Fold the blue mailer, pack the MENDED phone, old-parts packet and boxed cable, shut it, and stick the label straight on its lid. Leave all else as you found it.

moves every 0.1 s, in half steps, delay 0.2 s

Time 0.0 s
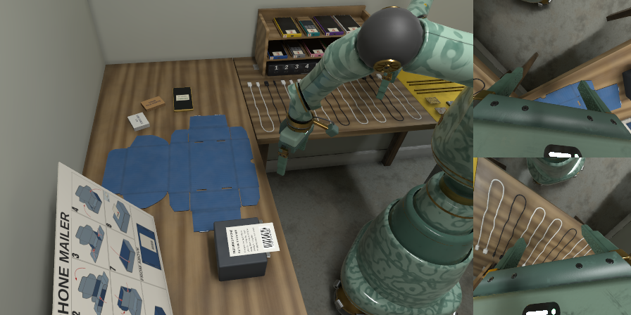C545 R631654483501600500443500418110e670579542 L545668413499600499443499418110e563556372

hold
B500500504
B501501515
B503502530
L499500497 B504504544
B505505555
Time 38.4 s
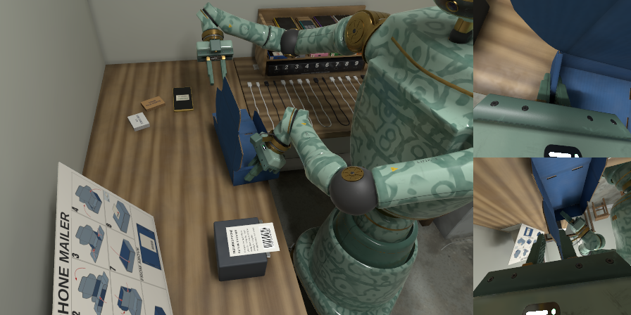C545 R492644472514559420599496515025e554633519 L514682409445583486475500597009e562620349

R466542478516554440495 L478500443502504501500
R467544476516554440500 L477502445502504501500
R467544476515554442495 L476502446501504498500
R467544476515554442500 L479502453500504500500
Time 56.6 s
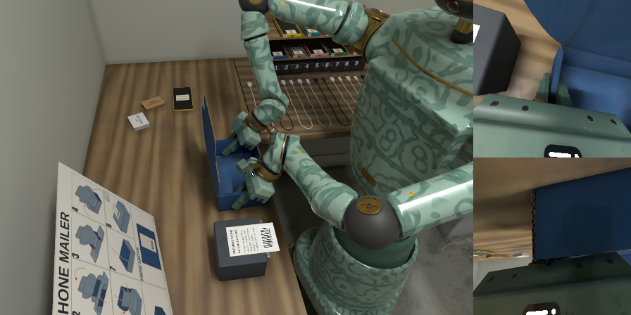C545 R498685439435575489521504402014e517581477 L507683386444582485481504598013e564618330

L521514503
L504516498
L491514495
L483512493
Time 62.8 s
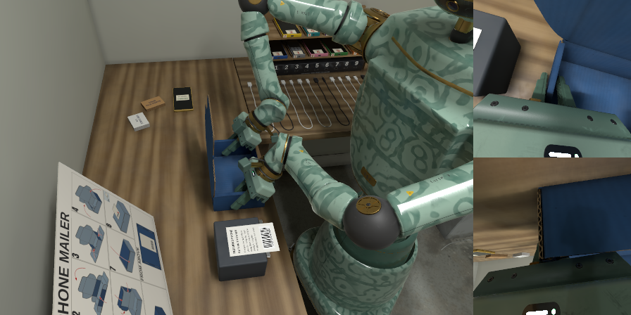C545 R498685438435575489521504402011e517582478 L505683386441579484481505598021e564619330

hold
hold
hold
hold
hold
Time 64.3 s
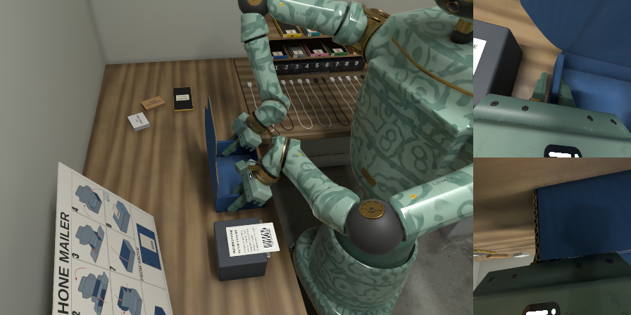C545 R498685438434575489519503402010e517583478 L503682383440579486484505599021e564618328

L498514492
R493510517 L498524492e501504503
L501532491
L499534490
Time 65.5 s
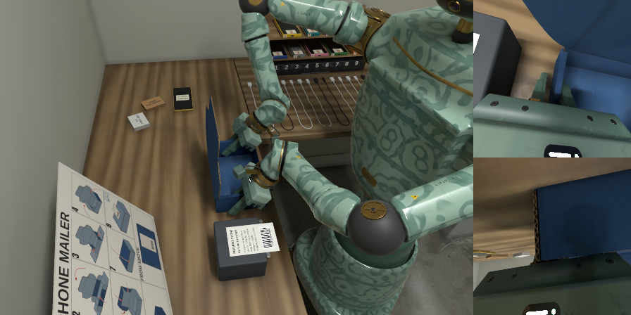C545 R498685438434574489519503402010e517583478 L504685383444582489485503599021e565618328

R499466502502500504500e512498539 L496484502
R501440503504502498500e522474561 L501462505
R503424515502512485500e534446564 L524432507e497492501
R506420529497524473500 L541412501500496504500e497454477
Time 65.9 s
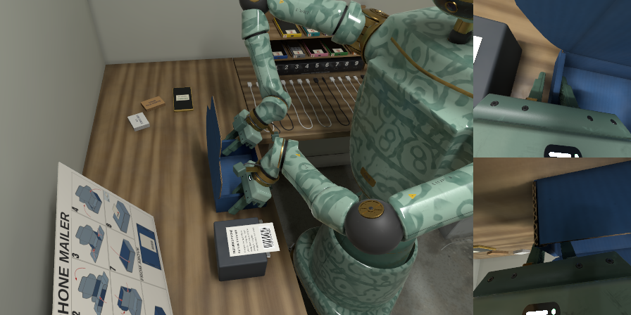C545 R498680438434574490519504402027e518583483 L503683384442581487484504599027e564618328

R509434544490542473500 L541420482516482496500
R510452562485556478500 L528438461536462486500
R514458575486558476500 L512460447550448478503
R517452582488554472500 L505472440556440475504
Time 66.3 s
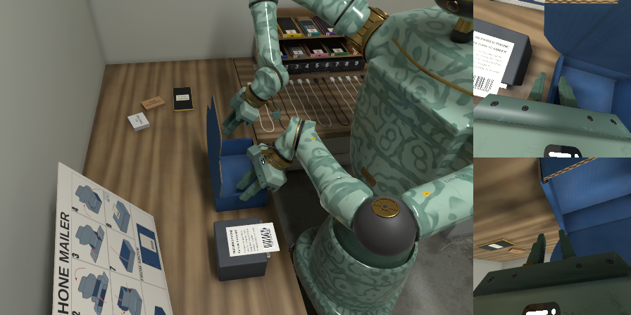C545 R500665445446584500498498400027e527569495 L511666382444582488475497597027e564610323

R522446585490538469500 L501476438559438474500
R525446584495518469510e592492588 L501478438558440476500
R525450580495494474500e598506585 L498478443554444478500
R524456574493478480520e599494565 L498478448552446479504
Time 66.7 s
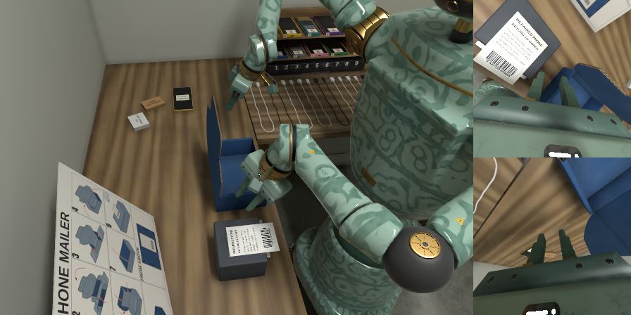C545 R503655462466594506466494406027e541562511 L512660370461592504435469570031e571608308

R520462569491462488500e598476543 L498478448553446477500
R517466570489448496510e602484536 L497476442555442477500
R512478567489440503500 L495474441556442475500
R508492562490436508509 L493472440558440476503
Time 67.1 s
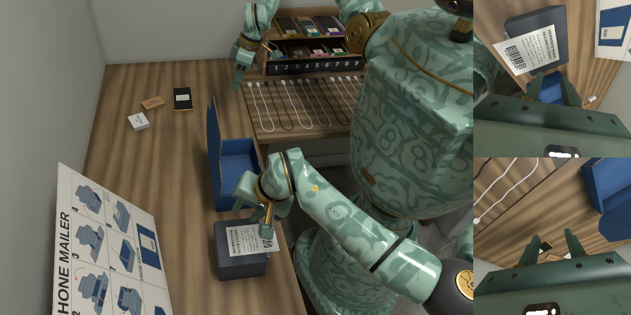C545 R507646476477597494486490401058e563561526 L511655358469591527410463522035e581609296

R501504554494434510500 L492472442557442478500
R496514546499432513508 L493474445553446477500
R490526545504430514500 L493478452545454482500
R483534548510428515509 L493480461536462486500
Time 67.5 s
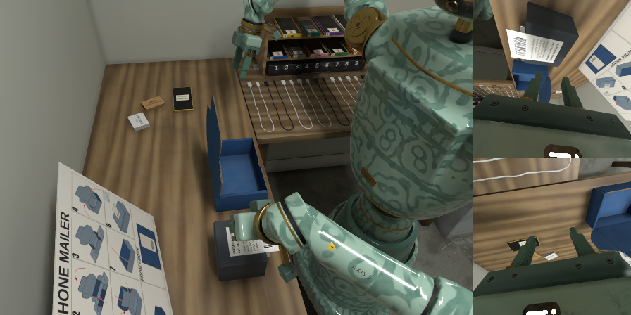C545 R508645488477594476534485407076e579564533 L510650346467580550407482468038e592612287

R479546552518424513500 L496488475522476490500
R475558559524420510510 L499496490509490496500
R468570574530418504500
R468578590533422499500
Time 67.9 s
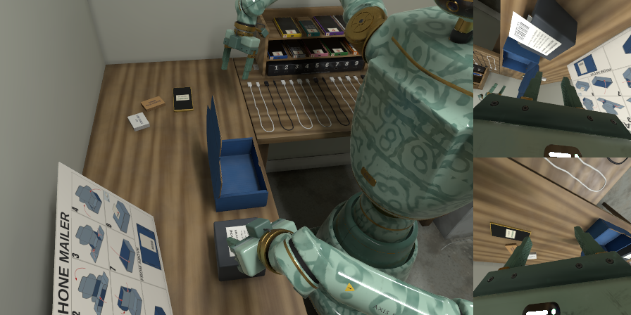C545 R504653498481594472579497439094e579574536 L509646338461571559417500445038e598613283

R469580600536430493500
R474576603536440491500
R483558585528454491500
R491538559520470493500
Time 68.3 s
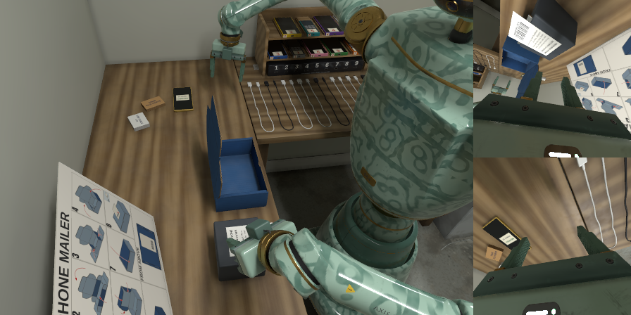C545 R497670517495599488599504490095e568586536 L509646339461571559417500445038e599613283

R494518534512484495500
R498506515
hold
hold
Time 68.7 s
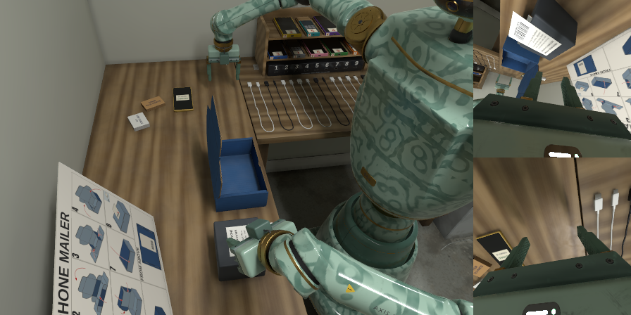C545 R494677528500600499600500510095e562594534 L509646339461571559417500445038e599613283

hold
L500498500
hold
L503496499
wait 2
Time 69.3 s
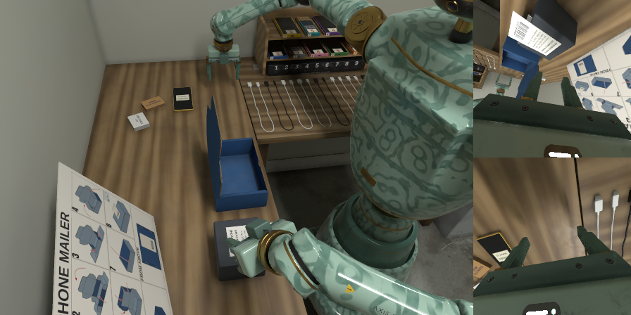C545 R495677528500600499600500510095e562594534 L509646339461571559417500445038e599613283

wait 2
B503500501
B507499502
B512498504
B516498505
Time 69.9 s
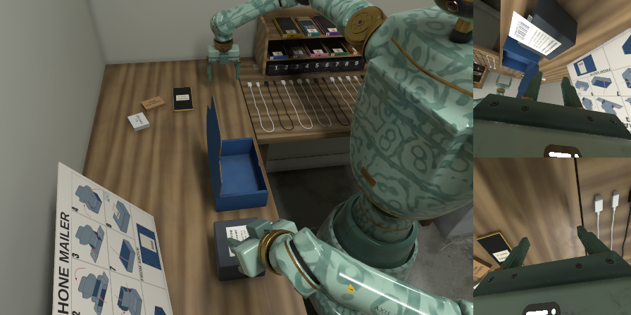C545 R494677528500600499600500510095e561594534 L509646338461571559417500445038e599613283

B519498507
B522497507
B525496508
B526496509
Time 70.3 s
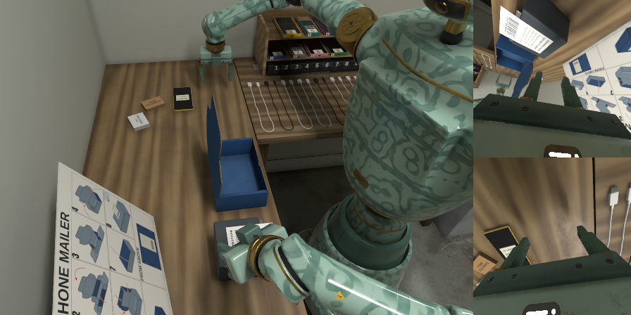C545 R486677524500600499599500511095e553594531 L503646335460571558418500443038e594613281

B527497509
R501498498 B526497509
R501498498502500501500 B525497508
B523497508
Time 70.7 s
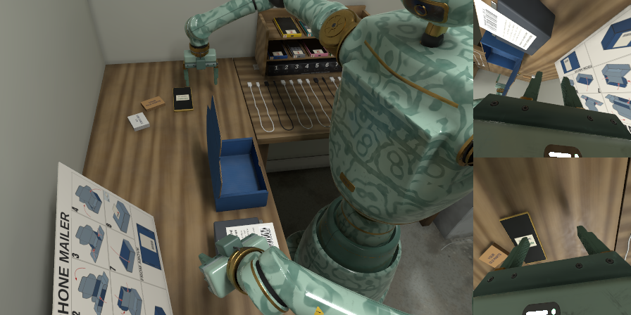C545 R473677518500600499599500514095e539594526 L495646329459571557419500441038e587613277

B520497506
R502498501 B515498505
B512499504
B507499503
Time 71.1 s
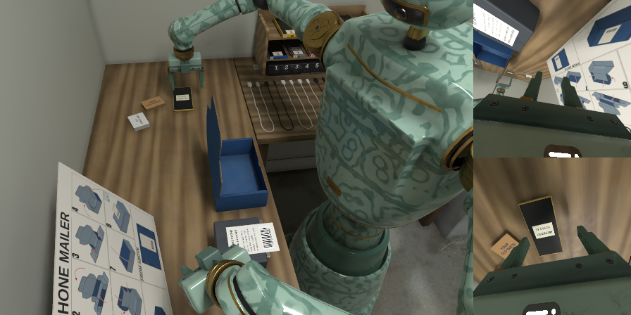C545 R460677512500600500599500516095e527594522 L487646324457571556420500440038e580613274

hold
hold
hold
hold
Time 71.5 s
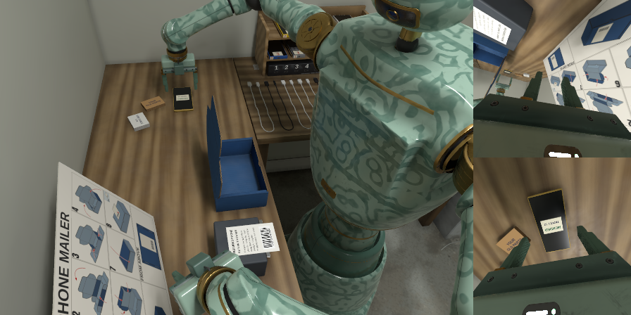C545 R456677509500600500599500517095e523594520 L484646322457571556421500439038e578613273

hold
hold
hold
R501512498
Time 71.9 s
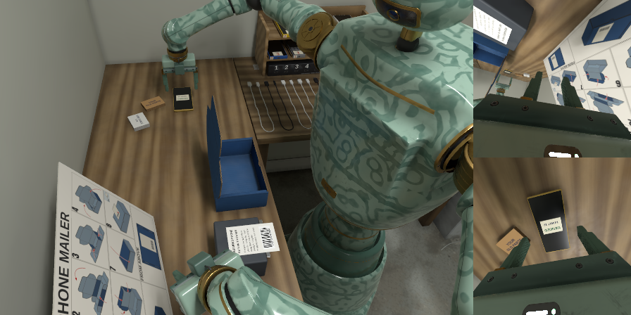C545 R456677510500600500599500517095e523594520 L484646322457571556421500439038e578613273

R499526497500502500500
R499540497
R501546498500502500500
R500540500
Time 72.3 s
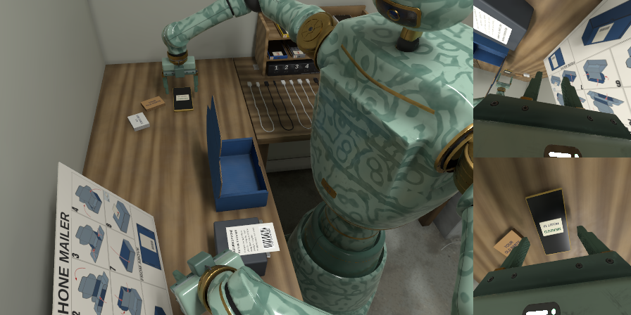C545 R456681509500600500599500516095e522595520 L485646322457571556421500439038e578613273

R500530500
R500516500
hold
hold
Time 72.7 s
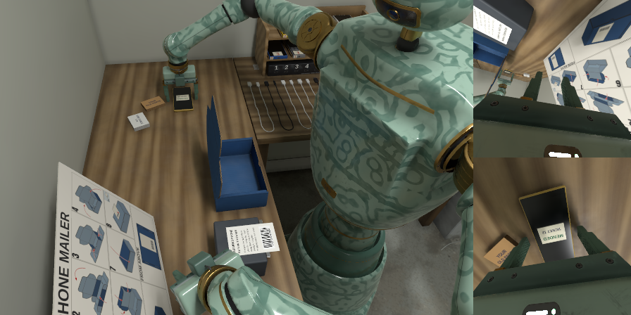C545 R456689509500600500599500515095e520599519 L484646322457571556421500439038e578613273

R502498501500500500494
hold
R502498501500500500494
hold
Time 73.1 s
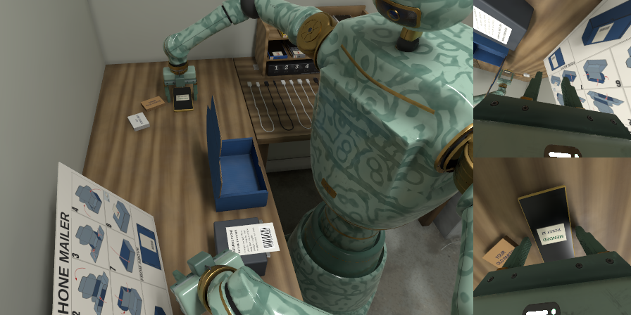C545 R456689509500600500599500515089e520600518 L484646322457571556421500439038e578613273

R500500500500500500494
R500500500
R500500500500500500494
hold
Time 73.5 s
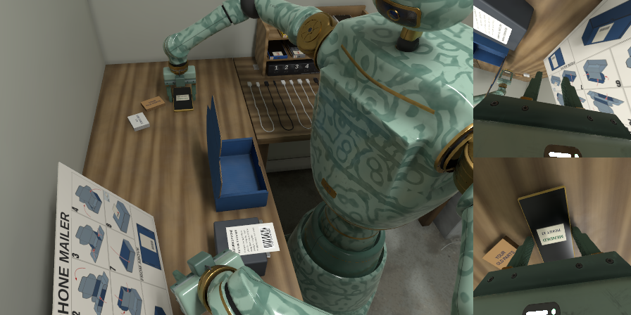C545 R456689509500600500599500515076e520600518 L485646322457571556421500439038e578613273

R502498501502500501494
hold
hold
hold
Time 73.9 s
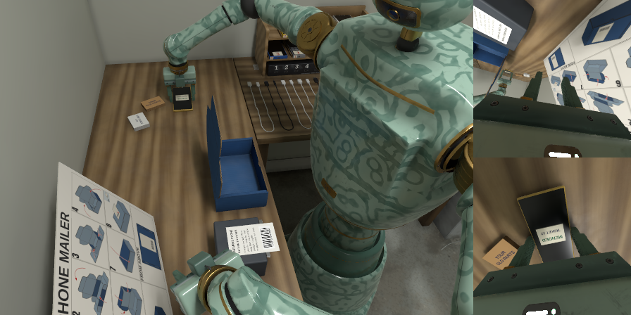C545 R456689509500600500599500515072e520600518 L484646322457571556421500439038e578613273

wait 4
R500498500
hold
hold
R501492498 L502492501
R501476498499500502500e503484502 L502478501e501502510
R500458500e506472501 L503460499e502496517
R501448503e508466502 L503450499499500502500e502484520
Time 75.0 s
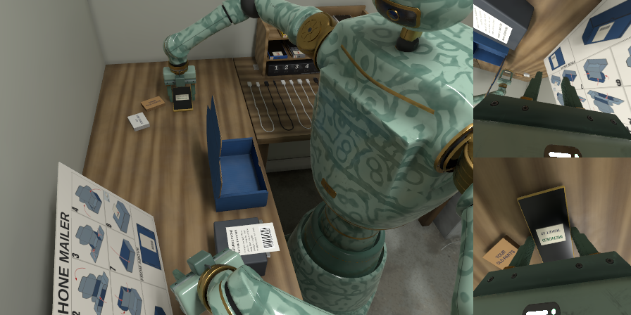C545 R456688509500600500599500515072e520599519 L484645322457571556421500439038e578613273

R502450501e506468501 L503452499e501476519
R500458500e504472500 L500460500e501474519
R501472498e504484498 L498476499501500498500e501482519
R501488498e501498498 Le499498513
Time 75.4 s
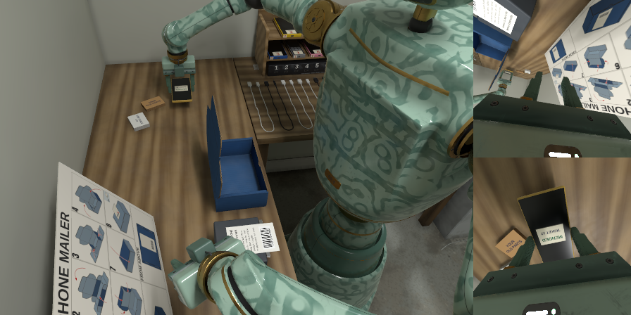C545 R456678509499600500599501515072e522592519 L485635322456571556421499439038e579610276

Re498504499 L501502498
R498500499500500500500
R500496500
L502496501
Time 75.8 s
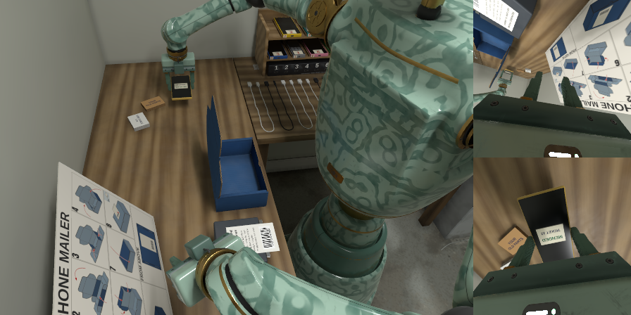C545 R456676509500600500599500515072e522591519 L484633322457571556421500439038e579608279

R505494499
R512484491
R525474477
R552474454
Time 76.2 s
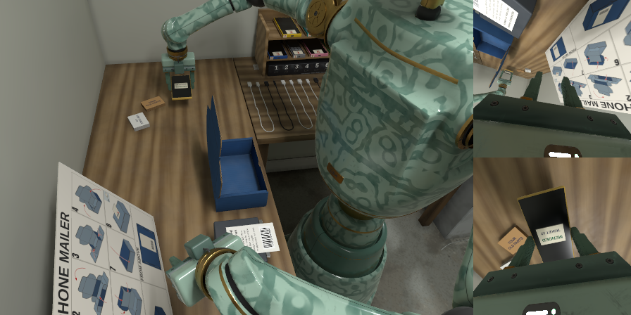C545 R457676509500600500599500515072e522590519 L484633322457571556421500439038e578608279

R576478433
R593482420
R602484413e522444506
R604484410498498499500e516458500
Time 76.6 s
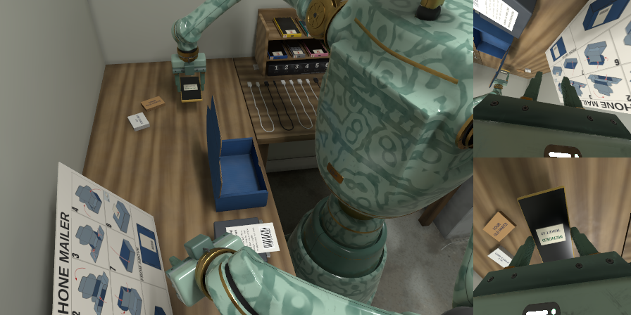C545 R469671498499600500599501515072e526578521 L484633322457571556421500439038e578608279

R598484407
R592488398
R579488389
R566492379
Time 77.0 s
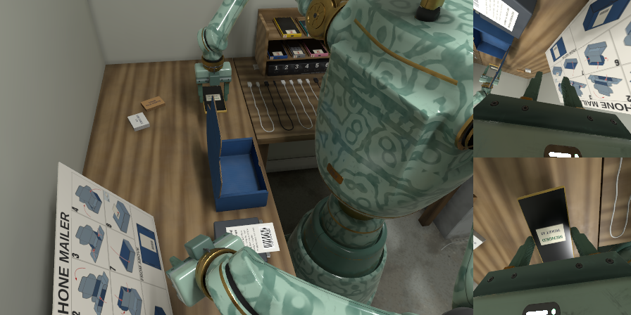C545 R491668479499600500599501516072e529568522 L484633322457571556421500439038e578609279

R550496374
R535500370e459676462
R524500364e449684429
R517498364
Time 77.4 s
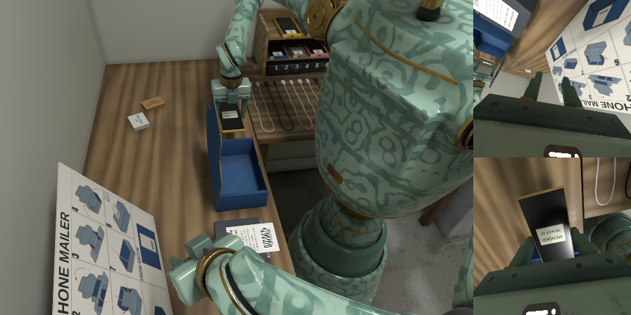C545 R504666454501600500599499516072e524584521 L484633322457571556421500439038e578608279

R516500366
R515502375499500502500
R514506392
R510512427
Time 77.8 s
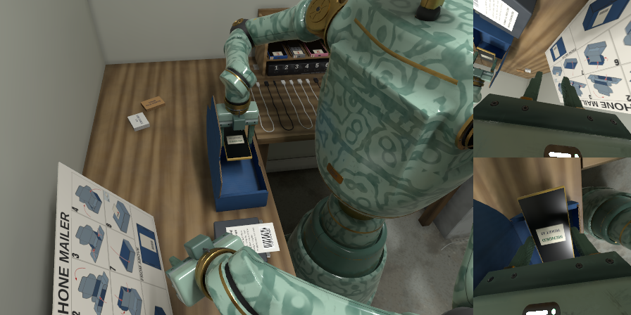C545 R508666425501600500599499516072e512617501 L484633322457571556421500439038e578608279

R505514459
R504508486
R502502497
hold
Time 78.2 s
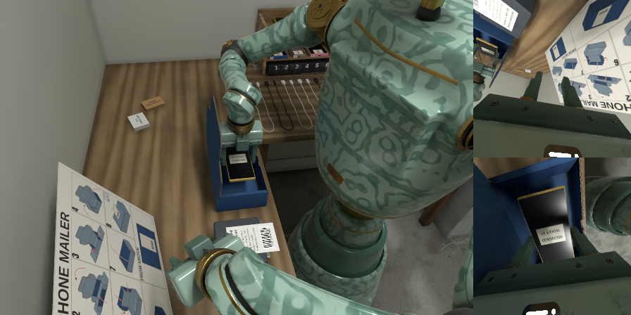C545 R510669411500600500599500516072e506626483 L484633322457571556421500439038e578608279

hold
R501512503
R502530504
R503552502e533536503
R503566502e542542504
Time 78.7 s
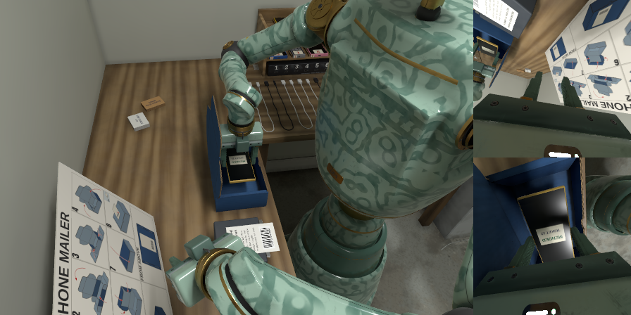C545 R510670411500600500599500516072e506627483 L484633322457571556421500439038e578608279

R502562504
R501546503
R500532500
R500524500502500501510
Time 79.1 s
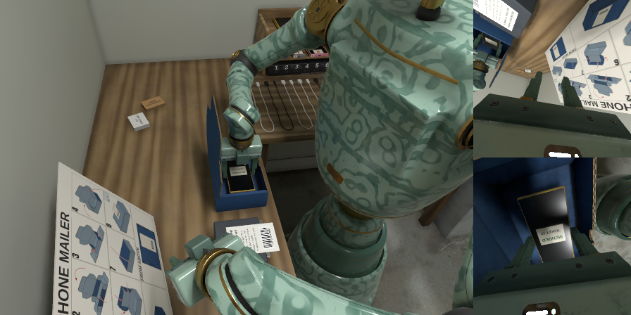C545 R510683411500600500599500516072e514634484 L484633322457571556421500439038e578608279

R502512501502500501508
hold
hold
R502502501
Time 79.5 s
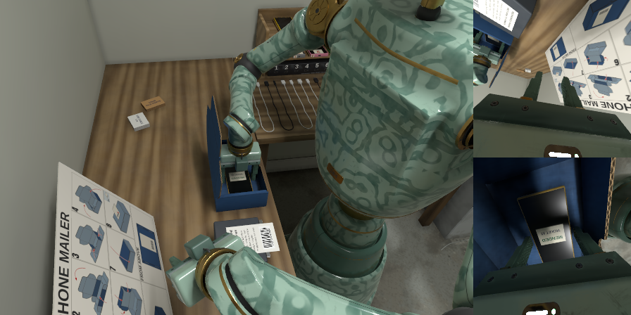C545 R510688411500600500599500516080e516636484 L485633322457571556421500439038e578608279

R502488501
R502468501
R503432499
R506406506
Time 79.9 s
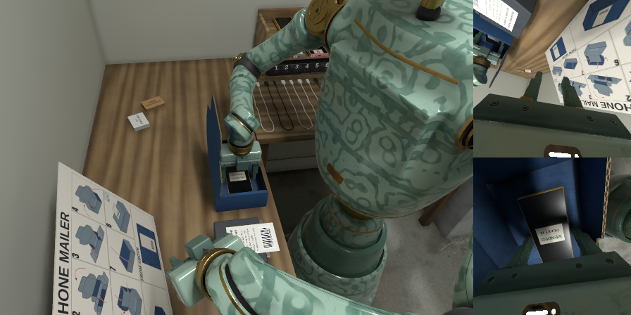C545 R510686411500600500599500516080e515636484 L484633322457571556421500439038e578608279

R500412539
R495436580e502438580
R490466612499500497500e537434614
R486488631e560414630
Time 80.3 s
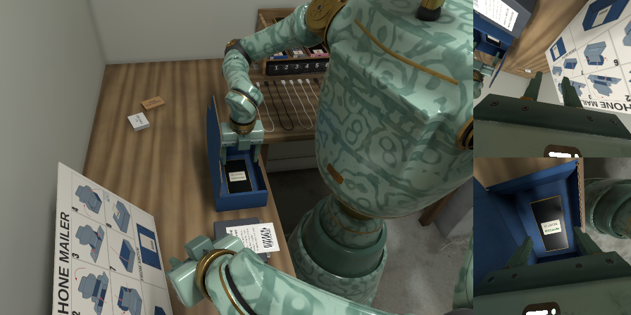C545 R510670417499600500599500516080e508627487 L484633321457571556421500439038e578608279

R483498636
R484498634
R481496632502502501500
R472496627500504500500
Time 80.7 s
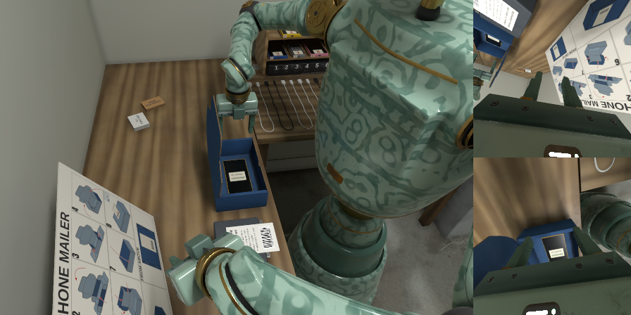C545 R507667444501600499599500516080e519608512 L484633322457571556421500439038e578608279

R451498620495516501500
R428498606491528504500
R406500586490542506500e519466504
R389502567487552506500
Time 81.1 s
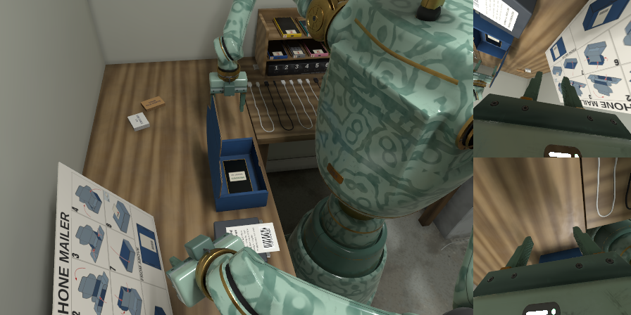C545 R498667470499600498600501507080e526569521 L485633322457571556421500439038e578608279

R381506553484558507500
R376506546483560509497
R374506545483560509500
R374506545485560510500
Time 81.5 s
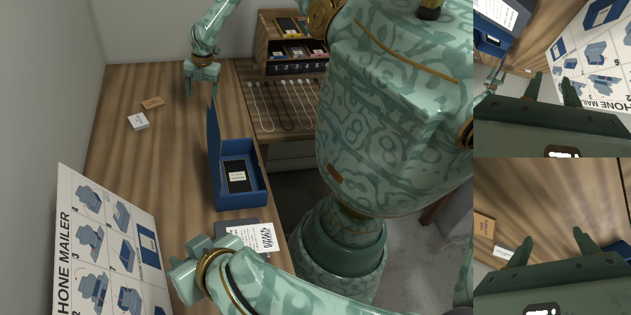C545 R474668484493599489595504469080e528568521 L484633322457571556421500439038e578608279

R373506544485562510500
R377512544485558510500
R392530541486548508500
R416548532490534506500
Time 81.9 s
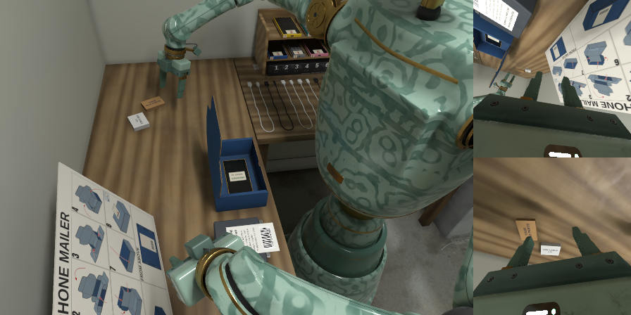C545 R447669494481597484572503431077e524586520 L484633322457571556421500439038e578608279

R448550518496518502500
R474542505
R492522498
hold
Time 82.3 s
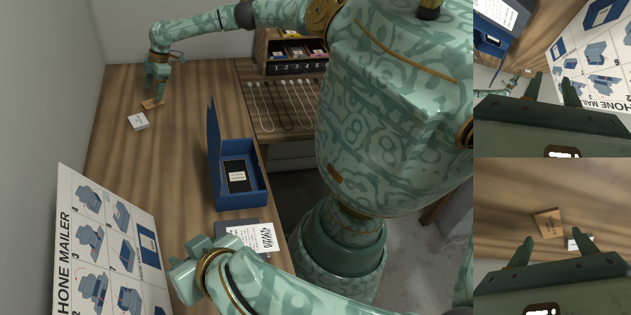C545 R431678501475595482557499418077e516605510 L484633322457571556421500439038e578608279

hold
hold
hold
hold
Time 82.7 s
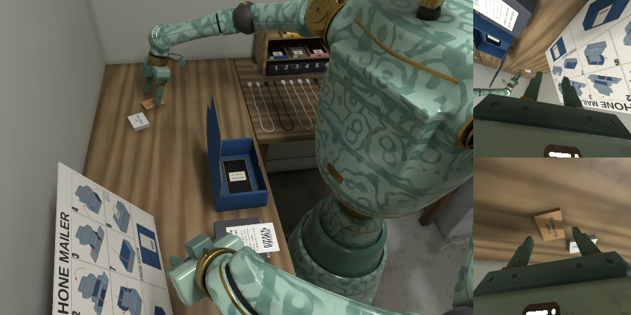C545 R431680501475595483557500418077e514607508 L484633322457571556421500439038e578608279

R497514498
R496528495
R498536496
R500534500
R502520501
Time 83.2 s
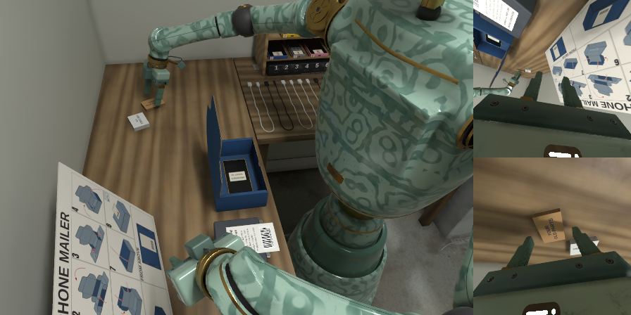C545 R430683500475595483557500418077e513610506 L484633322457571556421500439038e578608279

hold
hold
R500498500500500500494
hold
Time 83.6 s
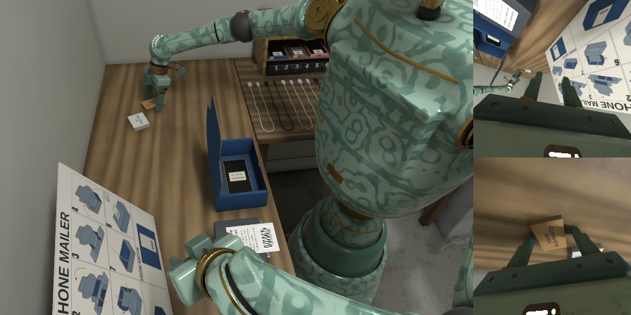C545 R430688500475595483557500418077e513612504 L484633322457571556421500439038e578608279

R500498500500500500494
hold
R502498501500500500494
hold
